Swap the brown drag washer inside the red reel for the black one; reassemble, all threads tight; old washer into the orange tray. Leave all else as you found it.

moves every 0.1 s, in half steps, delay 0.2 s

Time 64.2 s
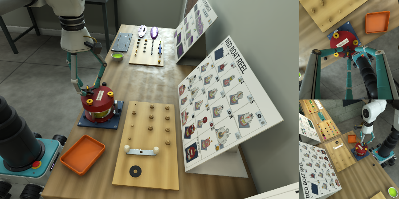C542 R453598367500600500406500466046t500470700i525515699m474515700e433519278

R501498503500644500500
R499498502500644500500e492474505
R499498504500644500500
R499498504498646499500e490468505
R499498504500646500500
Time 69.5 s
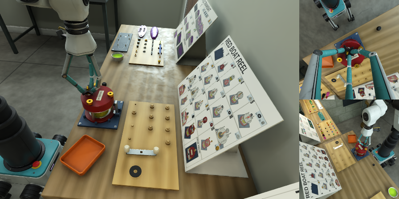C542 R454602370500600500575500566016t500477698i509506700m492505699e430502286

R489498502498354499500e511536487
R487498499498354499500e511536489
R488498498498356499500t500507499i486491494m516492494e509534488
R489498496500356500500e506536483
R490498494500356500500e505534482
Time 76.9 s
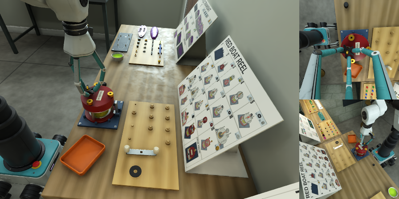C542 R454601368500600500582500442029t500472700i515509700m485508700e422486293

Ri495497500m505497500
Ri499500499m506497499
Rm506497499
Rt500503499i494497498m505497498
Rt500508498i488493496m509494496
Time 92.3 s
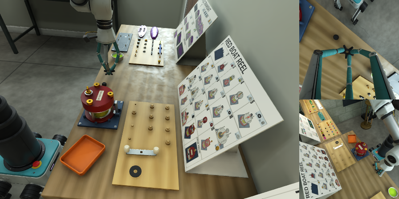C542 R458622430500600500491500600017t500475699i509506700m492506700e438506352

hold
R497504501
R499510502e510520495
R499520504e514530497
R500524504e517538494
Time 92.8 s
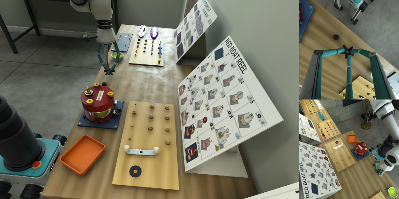C542 R458623430500600500491500600017t500475699i509506700m492506700e439507352

R499524504
R499520504
R497514501
R497512501
R499508502
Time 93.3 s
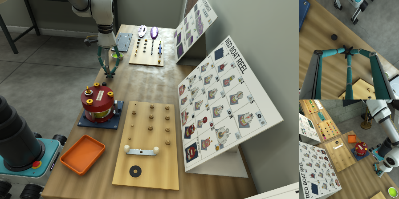C542 R458627431500600500491500600017t500475699i509506700m492506700e441512351

R499506502
hold
hold
hold
hold
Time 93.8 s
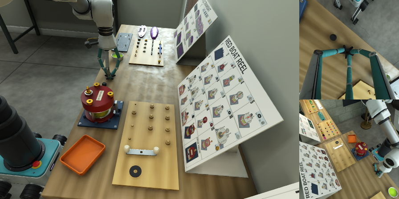C542 R458629431500600500491500600017t500475699i509506700m492506700e441513352

hold
R498500499
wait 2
Rt500501500i495499499m505499499
R498498499t500499500i500499500m500500501
Ri501500500m499501500
Rt500498500i501501500m499501500
R498500499t500498500i501502500m498501500
Rt500497500i502502500m497502500
Rt500492500i512507500m487507500
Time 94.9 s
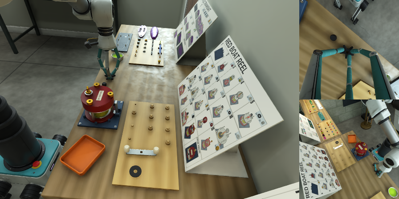C542 R458629431500600500491500600021t500473700i511506700m491506700e441513351

Rt500494500i517510499m482510499
Rt500498500i516509499m483509499
Rt500503500i508504500m491504500
R497496501t500504500i499499501m501499501
R497492501i496497501m505497501
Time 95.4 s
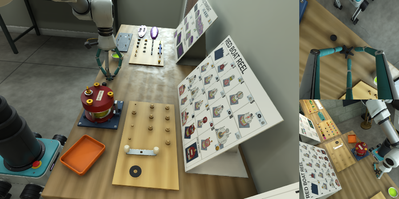C542 R458629431500600500491500600051t500466700i527516699m473516699e441513351

R497486501t500502500i496497500
R499482502t500502500i498499500
R499484502
hold
hold
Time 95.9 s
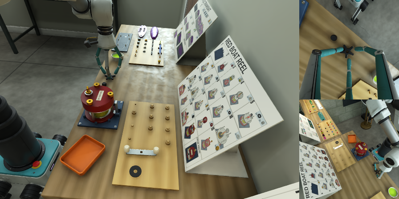C542 R458628431500600500491500600044t500471700i525514700m476514700e441512351

hold
R498462499500534500500t500503500i497498500m503498500e488470498
R498422499500572500500t500505500i495497500m505497500e476442495
R500378496500610500500t500505500i495497500m505497500e460410493
R498360489500630500500t500502499i497499499m503498499e449398487
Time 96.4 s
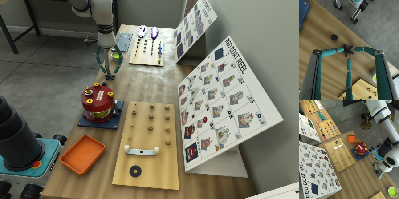C542 R458624431500600500500500600039t500474700i523513700m477513700e439508351

R505356465500640500500t500507498i492495497m509495497e442392472
R512368436500644500500t500502499i497498499m503498499e437392457
R518398402500646500500t500506499i493496498m507496498e437400440
R524430374499648502500t500498502i503502502m496503502e444416427
R527462356499648502500e462442408
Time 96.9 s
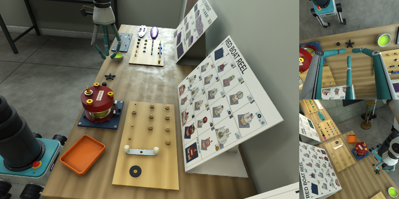C542 R459599426501600500574499567021t500481698i515508698m486508698e430489347

R530482349499648502500t500497501e483470388
R531494347500646500500i502501500e494488380
R531498347500646500500e497500375
R530500349498644499500e495508374
R526504358497638501500e493514384
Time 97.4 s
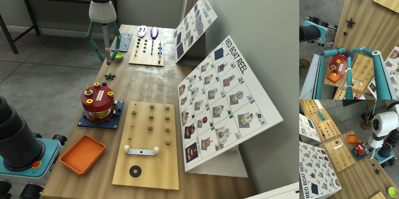C542 R466590394500600501590500457028t500479700i518510699m482511700e421476321

R521512388497612501500e492512420
R513520426497582501500
R505516464498548499500
hold
hold
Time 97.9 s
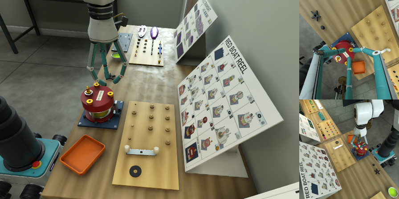C542 R471592370500600501533501406028t500479699i518510699m482511700e420478306

hold
hold
hold
hold
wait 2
R499510502
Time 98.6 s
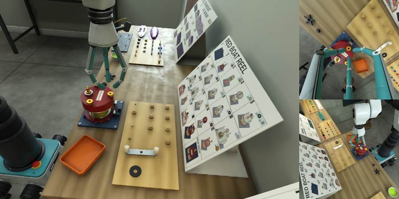C542 R471593368500600500523500403028t500479699i518510699m482511700e419477306

R499524504
R499540504
R499546504
R499540504
R497528503
R499518502
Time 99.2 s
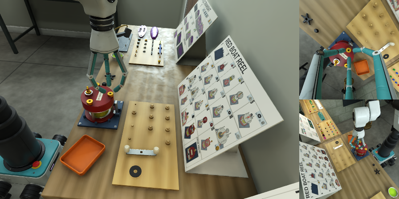C542 R471599368500600500523500403028t500479699i518510699m482511700e421479307

R497516501
R497512501
R497508503
hold
hold
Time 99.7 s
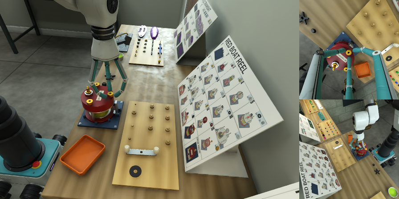C542 R471604368500600500523500403028t500479699i518510699m482511700e423481308

R499500502
hold
hold
hold
hold
